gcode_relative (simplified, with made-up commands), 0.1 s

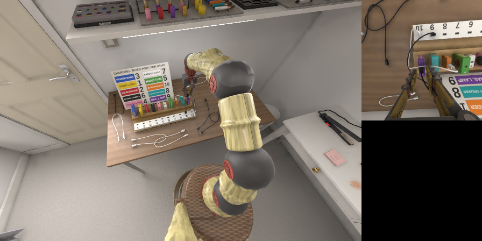R 693 141 139, 9 2 -100, -26 97 -1, 27. Base. Camera 47 194 826, 51 0 -86, 1 -100 0

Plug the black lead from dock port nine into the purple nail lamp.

G91 G1 X-9.7 Y-1.6 Z1.6
